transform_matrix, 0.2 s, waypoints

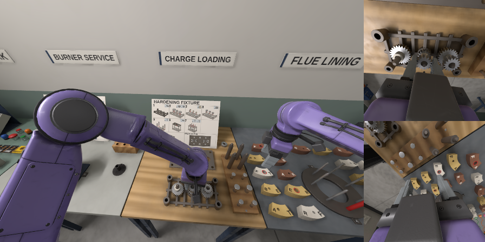R 440 -311 1067, 0 0 -100, 92 -39 0, 66. L 372 -27 910, 0 0 -100, -12 -99 0, 38. Base. Camera 136 5 1483, 77 5 -63, 7 -100 0
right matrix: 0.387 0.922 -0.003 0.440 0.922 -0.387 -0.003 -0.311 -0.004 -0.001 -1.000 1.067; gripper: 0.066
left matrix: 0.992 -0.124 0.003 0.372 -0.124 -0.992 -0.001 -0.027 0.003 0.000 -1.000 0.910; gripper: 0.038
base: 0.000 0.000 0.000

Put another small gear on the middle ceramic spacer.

left matrix: 0.992 -0.123 0.003 0.373 -0.123 -0.992 -0.001 -0.027 0.003 0.000 -1.000 0.910; gripper: 0.053
